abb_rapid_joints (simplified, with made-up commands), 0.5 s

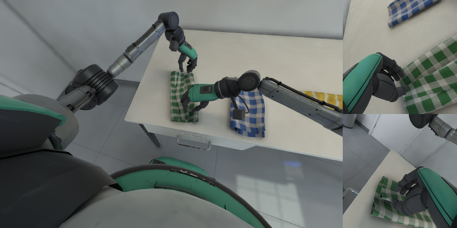R joints 65 43 -76 112 94 -49 -40, 376 33 842, -3 20 -98, -10 97 21, 17, tips 15 31 124, 21 63 126, 4 63 125, -13 63 121, -28 65 110. L joints 62 24 -44 71 67 -81 -41, 593 107 842, -5 15 -99, -33 93 15, 17, tips 15 -31 124, 21 -63 125, 4 -63 125, -13 -63 122, -28 -65 109. Torso joints 226. Base. Head 17 54. Camera 129 21 1257, 43 17 -89, 29 -96 -4
T_ROB_R: MoveAbsJ [65.4,42.7,-76.1,112.4,93.9,-49.5,-40.0], v10, fine, tool0;
T_ROB_R: g_MoveTo 16.6;
T_ROB_R: Set_thumb [15.4,31.1,124.0];
T_ROB_R: Set_index [20.9,62.7,125.6];
T_ROB_R: Set_middle [4.3,62.7,125.3];
T_ROB_R: Set_ring [-12.6,62.5,121.3];
T_ROB_R: Set_little [-28.1,65.0,109.5];
T_ROB_L: MoveAbsJ [62.3,23.5,-43.9,70.9,66.9,-81.3,-41.2], v10, fine, tool0;
T_ROB_L: g_MoveTo 16.8;
T_ROB_L: Set_thumb [15.1,-31.0,124.1];
T_ROB_L: Set_index [21.0,-62.8,124.8];
T_ROB_L: Set_middle [4.0,-62.8,124.9];
T_ROB_L: Set_ring [-12.5,-62.9,121.5];
T_ROB_L: Set_little [-27.6,-64.8,109.3];
Set_torso [226.2];
Set_base [0.0,0.0,0.0];
Set_head [17.2,54.5];

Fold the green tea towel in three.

T_ROB_R: MoveAbsJ [74.5,26.7,-81.0,102.0,88.8,-59.8,-33.8], v150, fine, tool0;
T_ROB_R: g_MoveTo 17.0;
T_ROB_R: Set_thumb [15.4,30.9,124.0];
T_ROB_R: Set_index [21.0,62.2,125.3];
T_ROB_R: Set_middle [4.2,62.7,125.5];
T_ROB_R: Set_ring [-12.6,62.6,121.3];
T_ROB_R: Set_little [-28.0,65.0,109.5];
T_ROB_L: MoveAbsJ [53.0,32.3,-36.1,80.5,75.7,-78.0,-48.0], v80, fine, tool0;
T_ROB_L: g_MoveTo 16.7;
T_ROB_L: Set_thumb [14.8,-30.7,123.9];
T_ROB_L: Set_index [21.1,-63.2,124.7];
T_ROB_L: Set_middle [4.1,-62.7,124.9];
T_ROB_L: Set_ring [-12.6,-62.6,121.3];
T_ROB_L: Set_little [-27.4,-65.0,109.2];
